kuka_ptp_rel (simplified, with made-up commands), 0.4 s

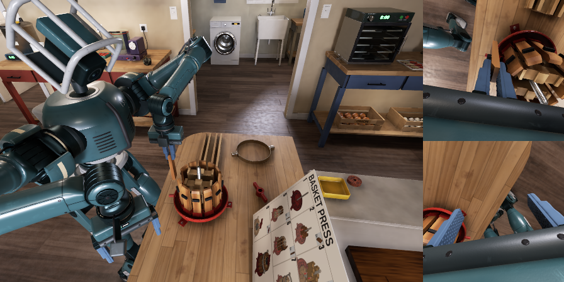R joints 134 61 -125 118 -70 85 85, 385 -272 1004, 1 1 -100, -57 -82 -1, 106. L joints 125 23 -107 127 -64 71 20, 291 49 986, 0 1 -100, 96 27 1, 11. Torso joints 345. Base. Camera 665 -440 1504, -31 73 -61, 93 38 -2

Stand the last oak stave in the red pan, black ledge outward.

R: PTP_REL {A1 0.06, A2 0.09, A3 0.00, A4 0.12, A5 -0.03, A6 0.02, A7 0.05}
L: PTP_REL {A1 -3.80, A2 -6.45, A3 -0.78, A4 -9.84, A5 -1.46, A6 0.24, A7 -2.93}
L: GRIP(0.0)
